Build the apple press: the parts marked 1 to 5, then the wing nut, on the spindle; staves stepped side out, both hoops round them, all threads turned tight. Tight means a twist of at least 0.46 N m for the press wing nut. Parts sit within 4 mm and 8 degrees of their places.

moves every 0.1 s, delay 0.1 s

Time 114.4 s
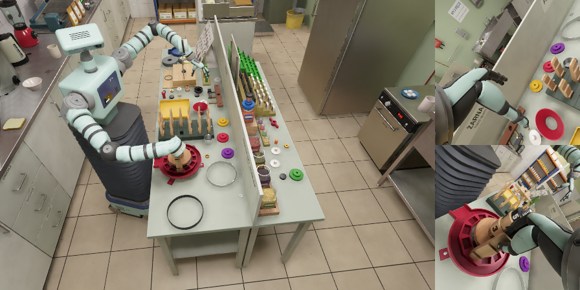C548 R449752462500600504487496599009t513527604i518549606m503549606e383712432 L473719596500600500403500524081t513510603i518411604m503410605e399670656

Rt500497500i500503500m500503500
Rt500498500i500504500m500503500
Rt500499500i500503500
hold
hold
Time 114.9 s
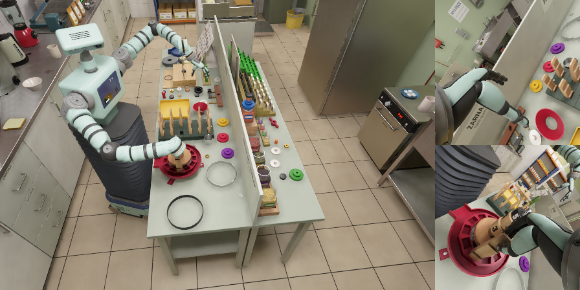C548 R449752462500600504487496599016t513525604i518554606m503553605e383712432 L473720596500600500403500524081t513510603i518411604m503410605e399670656

hold
R499487499t500499500i500502500m500502500
R497475500500501500500t500498500m500503500
R485471508500507500500t500497500i500503500m500503500
R473474518500513500500
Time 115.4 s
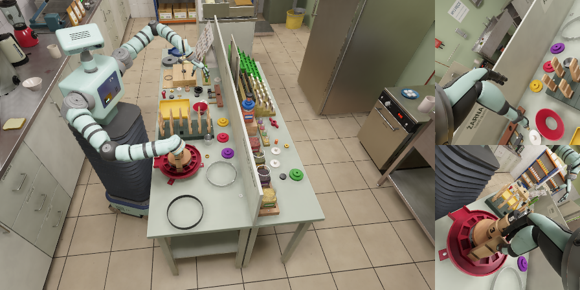C548 R448745462500600504489496599019t513524604i518555606m503555605e380709428 L473720596500600500403500524081t513510603i518411604m503410605e399670656

R467482524500516500500
R468489528500518500500
R474495531500519500500
R482498534501519501500
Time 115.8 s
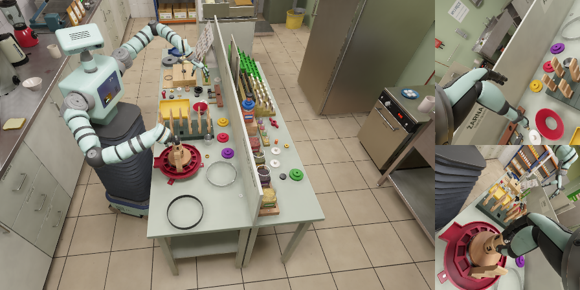C548 R435739473501600502514497599022t513522604i518557606m503556606e368710419 L473719596500600500403500524081t513510603i518411604m503410605e399670656

R489501535501519501500
R493502535501518500500
R495503534501518500500
R497503533500519500500
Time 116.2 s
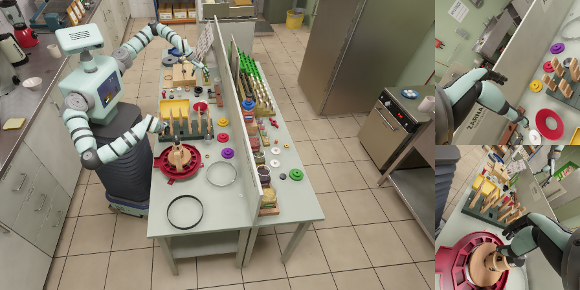C548 R430740488501600502541497591022t513522604i518557606m503556606e368710419 L473720596500600500403500524081t513510603i518411604m503410605e399670656

R497503533500519500500
R498503532500519500500
R498504532500519500500
R498505532500519500500
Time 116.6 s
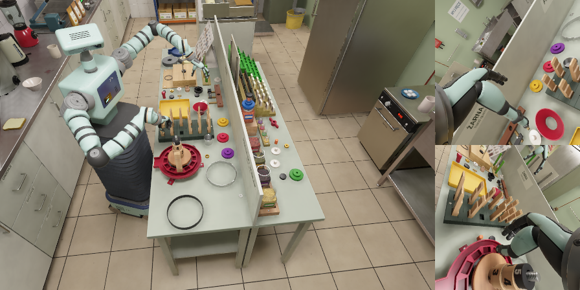C548 R429742502501600501566498575022t513522604i518557606m503556606e376711424 L473719596500600500403500524081t513510603i518411604m503410605e399670656

R498505533501519500500e523509523
R498505533501519500500e525509527
R498505533500519500500e526506531
R498505534500519500500
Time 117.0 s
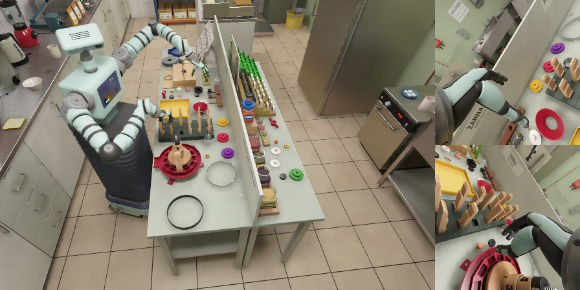C548 R429745517501600500584499554022t513522604i518557606m503556606e386714436 L473720596500600500403500524081t513510603i518411604m503410605e399670656

R498507536500519500500
R497509538500519501500
R497510539501518501500
R498511538501516500500
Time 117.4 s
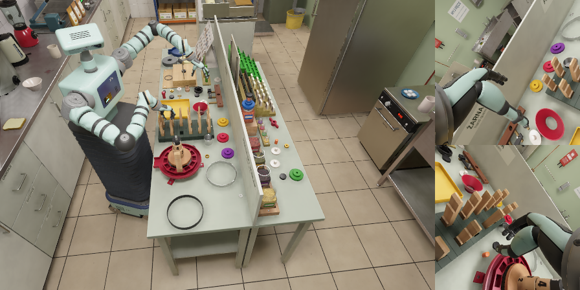C548 R428749533500600500596500528022t513522604i518557606m503556606e397715455 L473720597500600500403500524081t513510603i518411604m503410605e399670656

R498511528500512500500
R497510517500508500500
R498506507
R499501501501501499500
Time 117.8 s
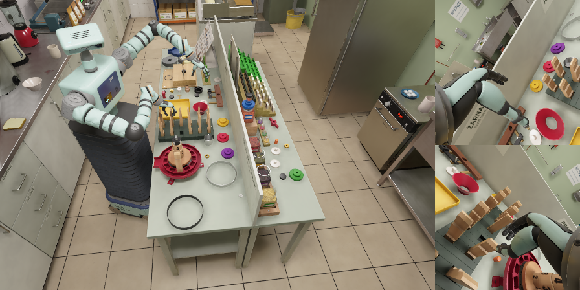C548 R428754545500600499599500512022t513522604i518557606m503556606e400716467 L473720597500600500403500524081t513510603i518411604m503410605e399670656

hold
R498499499
hold
hold
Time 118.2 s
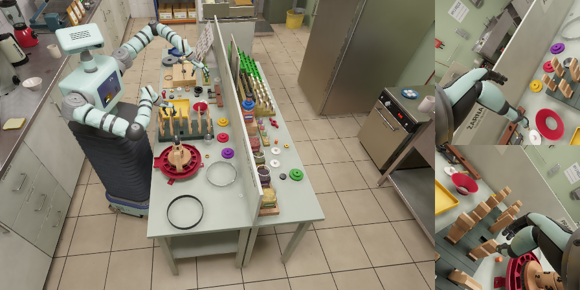C548 R428755544500600500599500511022t513522604i518557606m503556606e400717467 L473720596500600500403500524081t513510603i518411604m503410605e399670656

hold
hold
hold
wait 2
R499498498
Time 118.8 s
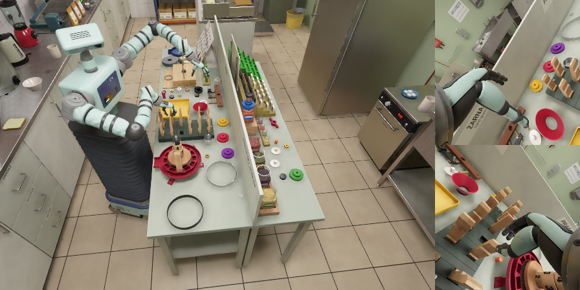C548 R428755544500600500599500512022t513522604i518557606m503556606e400717467 L473720596500600500403500524081t513510603i518411604m503410605e399670656

hold
hold
hold
R498509499
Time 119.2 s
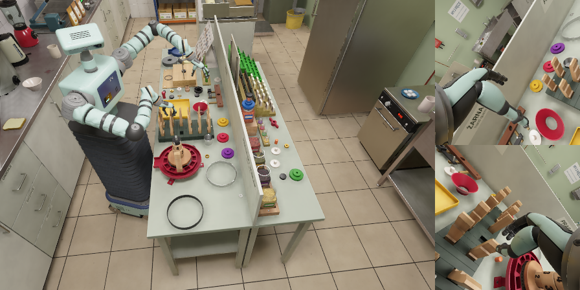C548 R428755544500600500599500512022t513522604i518557606m503556606e400717466 L473720597500600500403500524081t513510603i518411604m503410605e399670656

R498519498t500503500i500496500m500497500
R499521498t500505500i500494500m500494500
R499518499t500505500i500494500
R498510500t500505500i500494500m500494500
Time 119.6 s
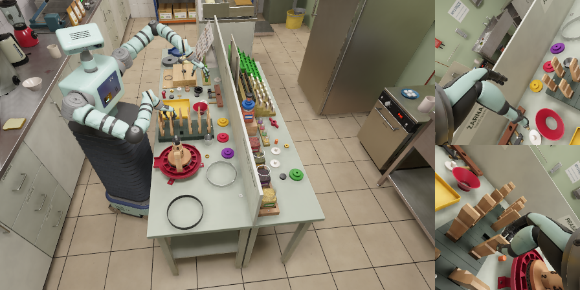C548 R428763544500600500599500512015t513525604i518553606m503553606e398721466 L473720597500600500403500524081t513510603i518411604m503410605e399670656

R499502500t500504500i500494500m500494500
R499499499t500504500i500493500m500494500
Rt500499500i500493500
Rt500505498i500496498m500498498
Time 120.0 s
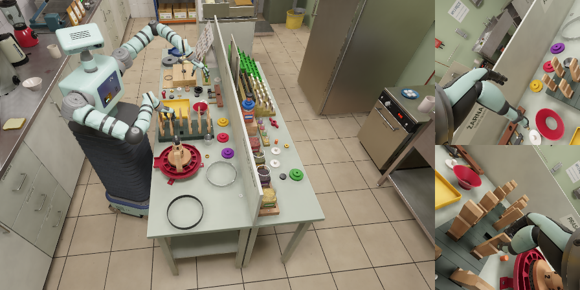C548 R428764544500600500599500512007t513527605i518547607m503547606e397722466 L473720597500600500403500524081t513510603i518411604m503410605e399670656

Rt501512496i499494497m500498498
Rt502517494i499493496m500498498
Rm500497498
R499497499i499491496m501495498
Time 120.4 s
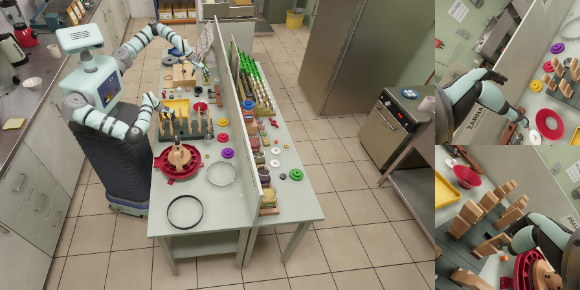C548 R428765544500600500599500512006t513529604i518547606m503547605e397722466 L473720597500600500403500524081t513510603i518411604m503410605e399670656

R499488499t501513496
R498477499
R498470500
R499468497500499500500
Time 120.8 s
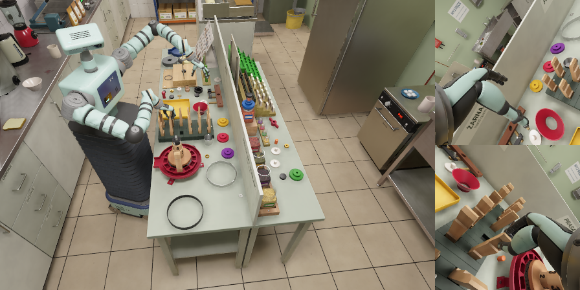C548 R428757544500600500599500512006t513529604i517547605m504547605e399718466 L473720597500600500403500524081t513510603i518411604m503410605e399670656

R498471482499495499500
R497477466499491498500
R496481456499488498500
R495483451499486498500
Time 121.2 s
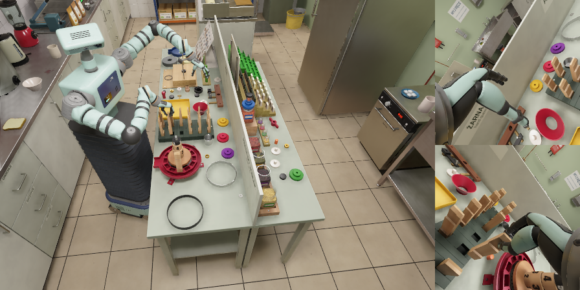C548 R427746532503600499597497524006t513529604i517547605m504547605e396713452 L473720597500600500403500524081t513510603i518411604m503410605e399670656

R495484450499484497500
R496485451499483497500
R496486453499483497500
R496487454499483497500e457494458
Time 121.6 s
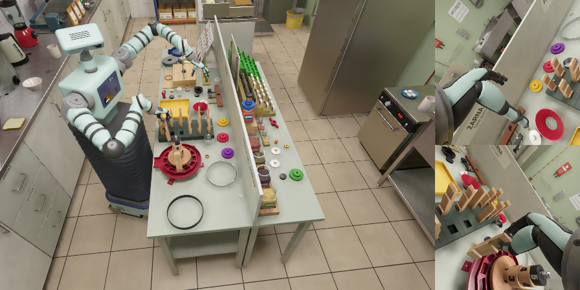C548 R426740510508600500588493547006t513529604i517547605m504547605e381710429 L473720596500600500403500524081t513510603i518411604m503410605e399670656

R496488454499482497500e455494463
R496489454500482496500
R497490453500482496500
R498492452500482497500
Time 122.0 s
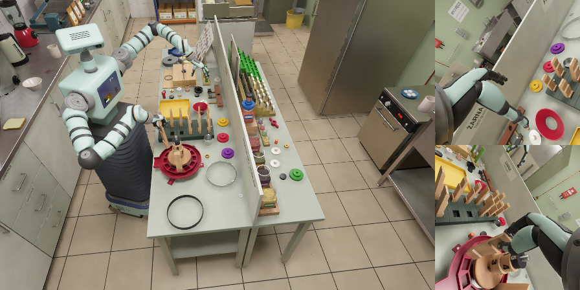C548 R426736490513599503572489569006t513529604i517547605m504547605e361706414 L473719596500600500403500524081t513510603i518411604m503410605e399670656

R500496451501483497500
R503501450501483496500
R506506451500483497500e482508496
R508511454500485497500
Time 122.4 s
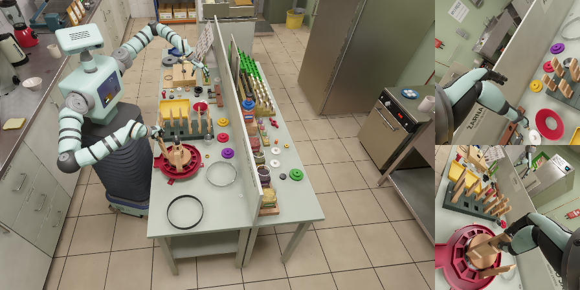C548 R428736468516598508551484584006t513529604i517547605m504547605e348705409 L473719596500600500403500524081t513510603i518411604m503410605e399670656

R508517466500488498500
R508519480500491498500
R505514493500495499500
R501506500499498500500
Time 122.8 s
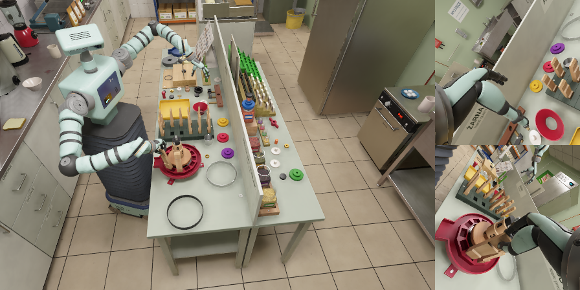C548 R432744458517598512539482590006t513529604i517547605m504547605e348711410 L473720596500600500403500524081t513510603i518411604m503410605e399670656

R499501502499499500500
hold
hold
hold
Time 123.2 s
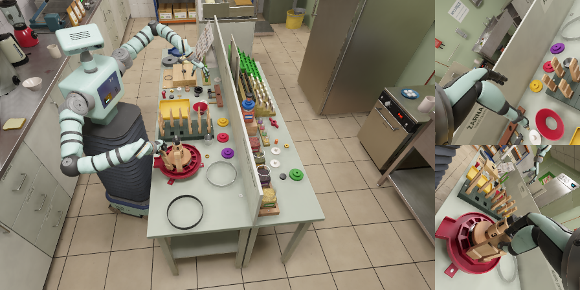C548 R432744458517598512538482591006t513529604i517547605m504547606e348712411 L473719596500600500403500524081t513510603i518411604m503410605e399670656

hold
hold
hold
R499498501
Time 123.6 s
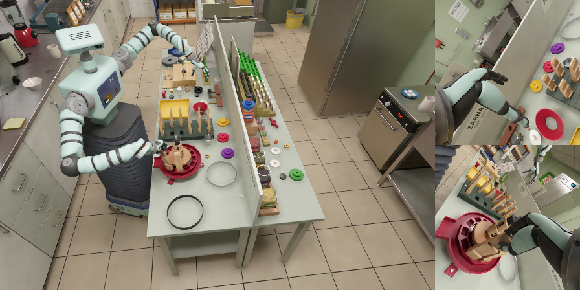C548 R432744458517598512538482591006t513529604i517547605m504547606e348712411 L473720596500600500403500524081t513510603i518411604m503410605e399670656

hold
R499499501
hold
hold
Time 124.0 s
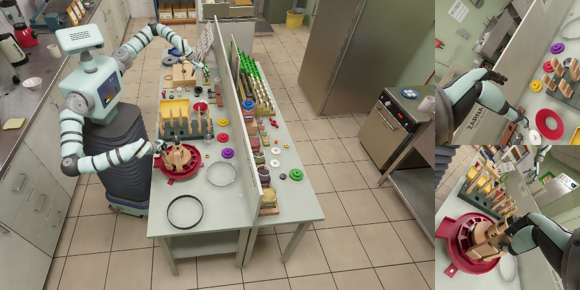C548 R432745459517598512538483591006t513529604i517547605m504547606e349712411 L473719596500600500403500524081t513510603i518411604m503410605e399670656

hold
hold
hold
R501502502500500497500
R503506503500500494500
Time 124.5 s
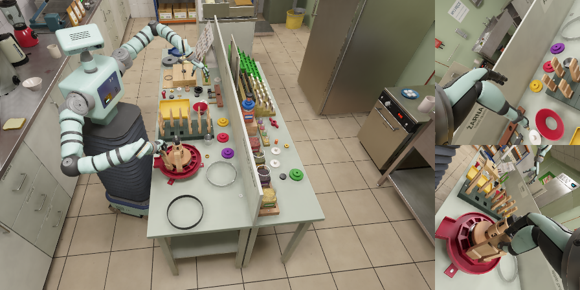C548 R432745459519598512538482591006t513529604i517547605m504547606e348712411 L473719596500600500403500524081t513510603i518411604m503410605e399670656

R502506503
R500503501
R497501499
R494500498
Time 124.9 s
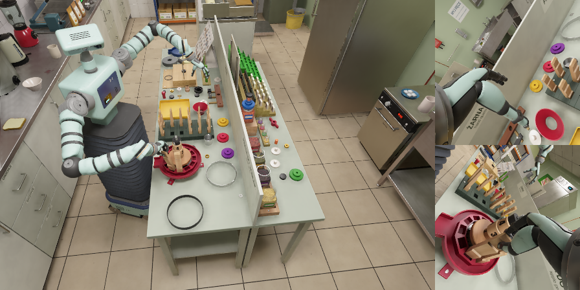C548 R433748459522597512537480591006t513529604i517547605m504547606e348715411 L473720596500600500403500524081t513510603i518411604m503410605e399670656

R495499498
R498499499499500503500
R508501501499499508500
R517502503498499511500t502514495i500492497
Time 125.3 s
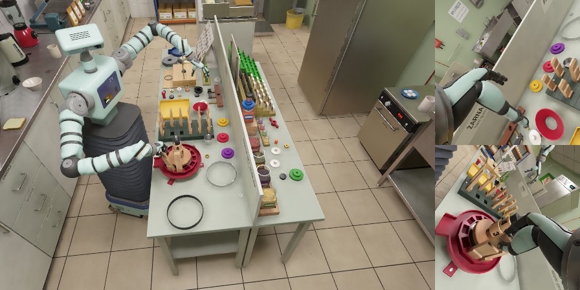C548 R433748459516598511538483591006t513529604i517547605m504547605e350714412 L472719596500600500403500524081t513510603i518411604m503410605e399670656

R516504508495500509500
R510505513493500506500
R505505511493500503500
R502505508495500502500
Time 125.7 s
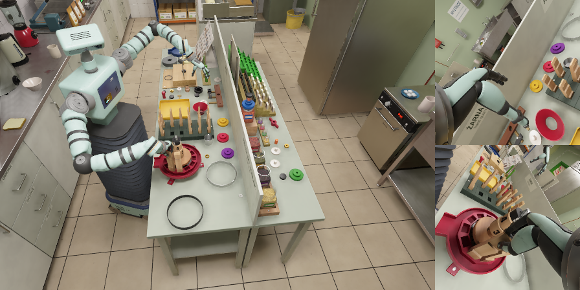C548 R438751463506600502539495592005t513529604i518547606m504547606e360713415 L473720596500600500403499524081t513510603i518411604m503410605e399670656

R500503504
hold
hold
hold
hold
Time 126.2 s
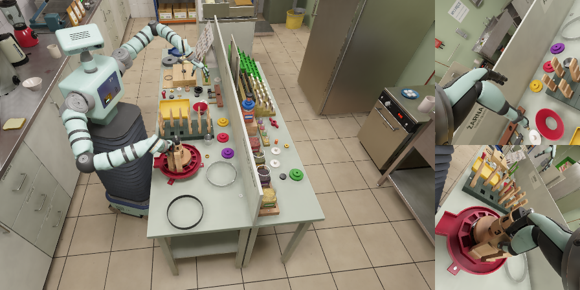C548 R439752464505600501539498592005t513529604i518547606m504547606e362713416 L473720596500600500403500524081t513510603i518411604m503410605e399670656

hold
R499499500
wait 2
Rt501507498i500496499m500497499
Rt499500500i500499500m500499500
Rt500499500i500501500m500501500
Rt500498500i500502500m500502500
Rt500498500i500503500m500503500
Rt500498500i500503500m500503500
Rt500498500i500503500m500503500
Rt500499500i500503500m500503500
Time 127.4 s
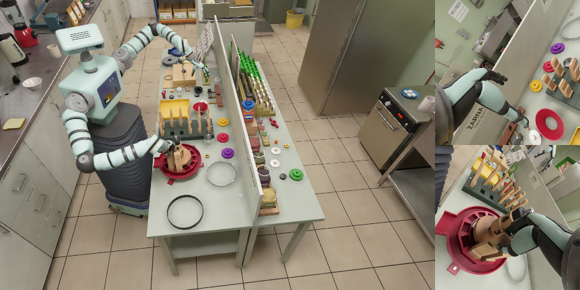C548 R439753464505600501539497592012t513526604i518551606m504551606e362713416 L473720596500600500403500524081t513510603i518411604m503410605e399670656

Rt500501500
Rt500501500
Ri499501499
Rm499500499
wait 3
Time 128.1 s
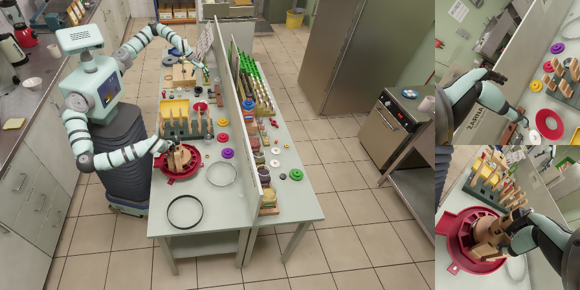C548 R439753464505600501539497592015t513526604i517553605m503553605e362713416 L473720596500600500403500524081t513510603i518411604m503410605e399670656

R498486500t500498500i500502500m500502500
R497474502500501500500t500496500i500503500m500504500
R492470516500505500500
R488472531500509500500
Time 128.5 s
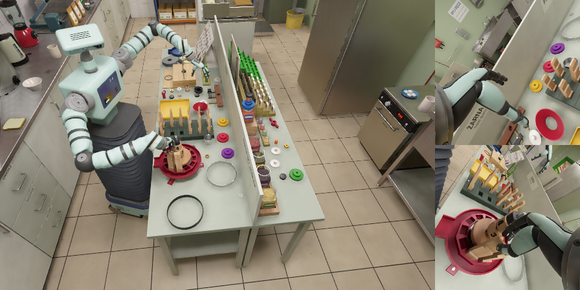C548 R438746465505600500540498591019t513524604i517555605m503555605e362710415 L473719596500600500403500524081t513510603i518411604m503410605e399670656

R487480543500513500500
R490489550500515501500
R497496552501517501500
R504501552501519501500
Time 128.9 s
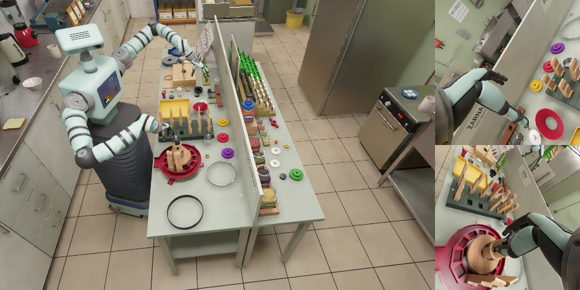C548 R434739487504600499561499579022t513522604i517556605m503557605e368704417 L473719596500600500403500524081t513510603i518411604m503410605e399670656

R510505549501519501500
R513507547501519501500
R514508546501519501500
R516509545501519500500e535511540
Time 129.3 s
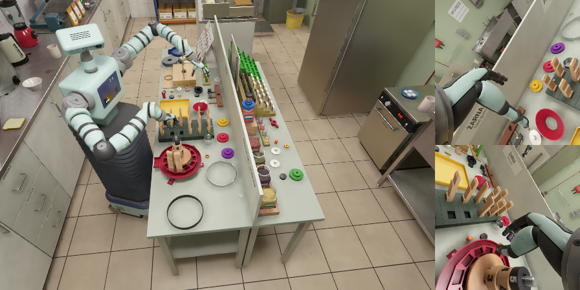C548 R439742508502600498581500559022t513522604i517556605m503557605e384706430 L473720596500600500403500524081t513510603i518411604m503410605e399670656

R517509544501519500500e533511544
R519509545501519500500
R520510546501519500500
R521511546501519500500
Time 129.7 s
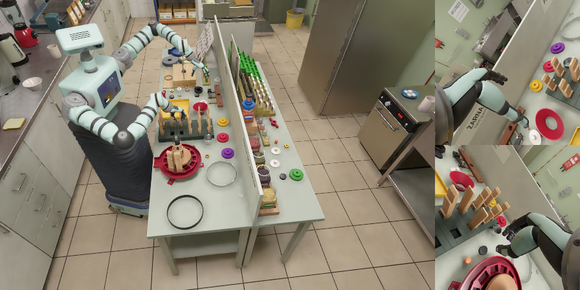C548 R446746526501600499593500537022t513522604i517556605m503557605e394708445 L473720596500600500403500524081t513510603i518411604m503410605e399670656

R520512544501516500500
R517513539501513500500
R512513528500510500500
R507512516500506500500
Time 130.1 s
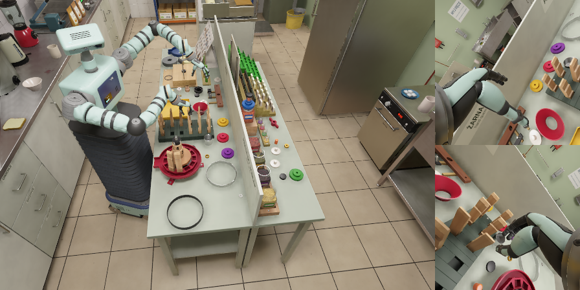C548 R455753546500600500599500514022t513522604i517556605m503557605e403710473 L473720597500600500403500524081t513510603i518411604m503410605e399670656

R503507506501503499500
hold
hold
R499499499
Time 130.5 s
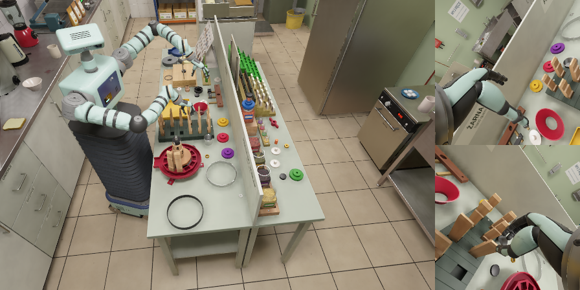C548 R456755548500600500599500511022t513522604i517556605m503557605e403712475 L473720596500600500403500524081t513510603i518411604m503410605e399670656

hold
hold
hold
hold
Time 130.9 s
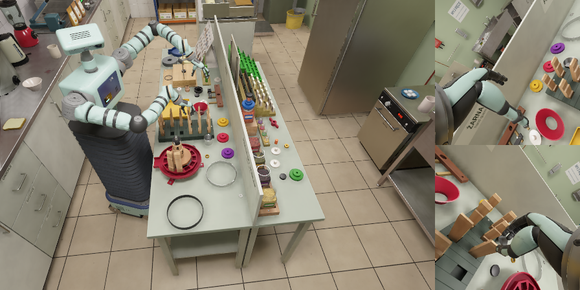C548 R456755548500600500599500511022t513522604i517556605m503557605e403712475 L473720597500600500403500524081t513510603i518411604m503410605e399670656

hold
hold
R498498499
hold
R498498499
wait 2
R499508499
R498518499t500503500i500499500m500498500
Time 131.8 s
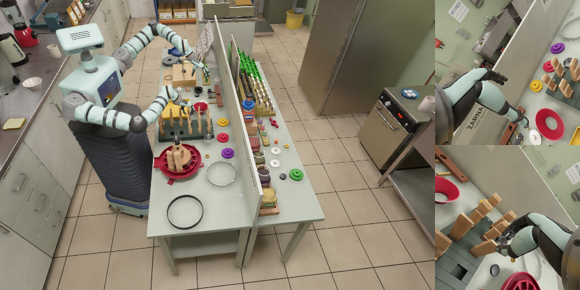C548 R456755547500600500599500511022t513522604i517556605m503557605e403712475 L473720597500600500403500524081t513510603i518411604m503410605e399670656

R498521499t500505500i500496500m500496500
R499519499499499500500t500505500m500496500
R499511499t500505500i500496500m500495500
Rt500504500i500496500m500495500
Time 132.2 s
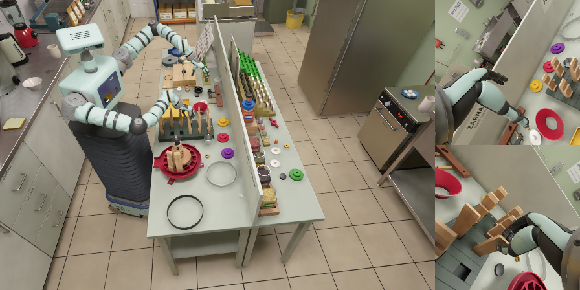C548 R456764547500600499599500512014t513526604i517553605m503553605e401717476 L473720597500600500403500524081t513510603i518411604m503410605e399670656

Rt500504500i500496500m500495500
Rt500504500i500496500m500495500
Rt500499500i500496500m500497500
Rt500503499i500499500m500499500
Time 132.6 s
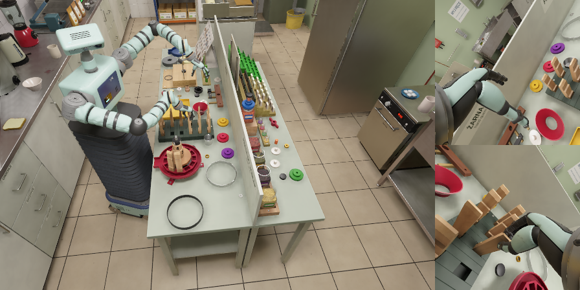C548 R456765547500600499599500512008t513529605i517550605m503549606e401717476 L473720597500600500403500524081t513510603i518411604m503410605e399670656

Rt501509497i500497499m501498499
Rt501515495i500495497m501497498
R498497499t501515495i500493497
R498488499i500492497m500495497
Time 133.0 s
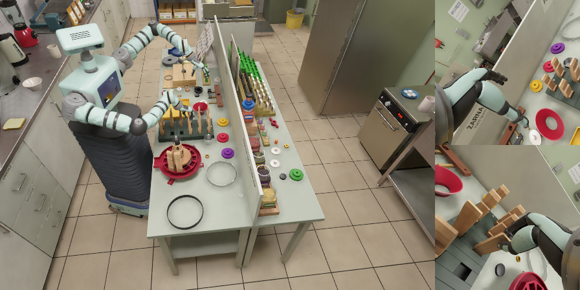C548 R456765547500600499599500512006t513530604i518549605m504548606e401717476 L473720597500600500403500524081t513510603i518411604m503410605e399670656

R499477500
R499470499
R499468496500501500500i499492497
R502472482500505501500
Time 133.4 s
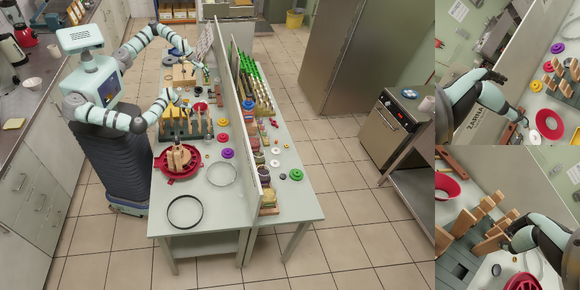C548 R456755547500600500599500512005t513531604i518549605m503549605e403711475 L473720597500600500403500524081t513510603i518411604m503410605e399670656

R506478467499509501500
R509482456499512502500
R509485452499515503500e498486477
R509485451498516503500
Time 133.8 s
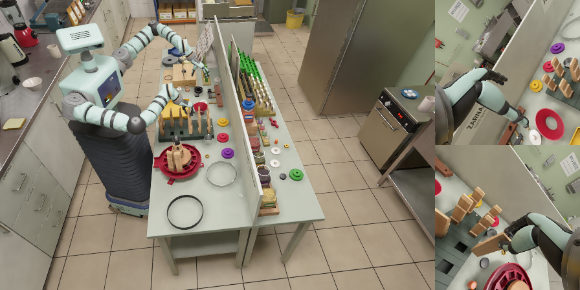C548 R459747535498600499600502500005t513531604i518549605m503548605e403708468 L473720597500600500403500524081t513510603i518411604m503410605e399670656

R509485452498517503500
R509486453498518503500
R508486454498518503500
R508486455499518503500
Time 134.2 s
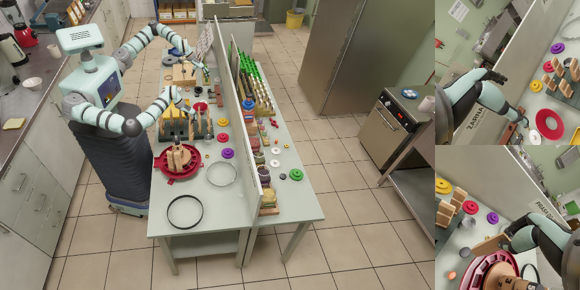C548 R464741511492600498595507471005t513531604i518549605m503548605e401700457 L473720597500600500403500524081t513510603i518411604m503410605e399670656

R508486455499518504500
R507487454500517504500
R505489453500517503500
R504493451500518503500
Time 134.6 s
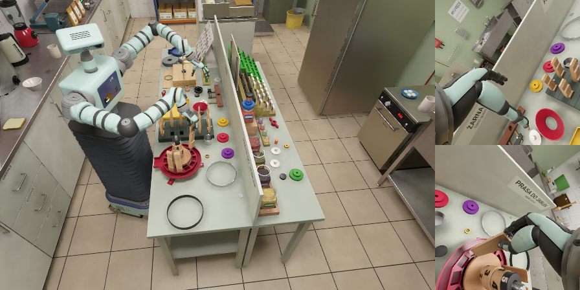C548 R468736492486599500584512447005t513531604i518549605m503548605e399695451 L473720597500600500403500524081t513510603i518411604m503410605e399670656

R502497450500517503500
R499504450500516503500
R496512453500515503500
R494517464500512502500
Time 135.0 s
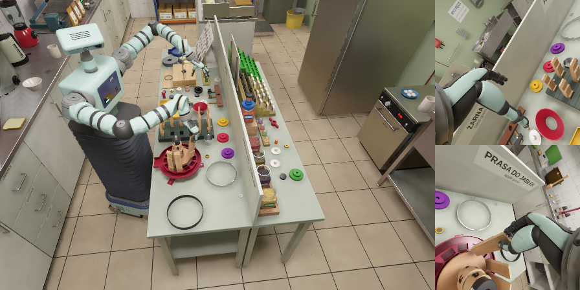C548 R469737470482598505567516427005t513531604i518549605m503548605e396695445 L473720597500600500403500524081t513510603i518411604m503410605e399670656

R492519478500508501500
R493514491500504501500
R495507498500502500500
R497501501499501500500
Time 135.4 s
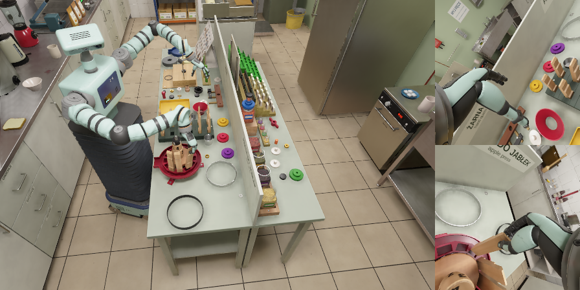C548 R467744462481598507558518421005t513531604i518549605m503548605e394698442 L473720596500600500403500524081t513510603i518411604m503410605e399670656

hold
R499498500500500500500
hold
hold
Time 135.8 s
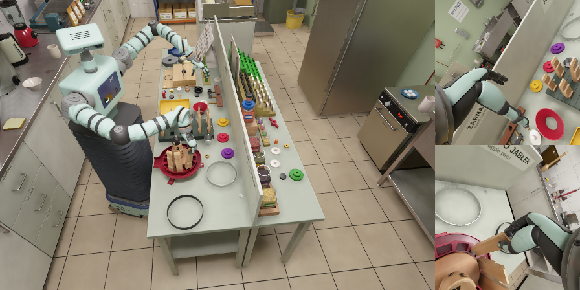C548 R467744462481598507558517420005t513531604i518549605m503548605e395698443 L473720597500600500403500524081t513510603i518411604m503410605e399670656

hold
hold
hold
hold
R494503500501496500500
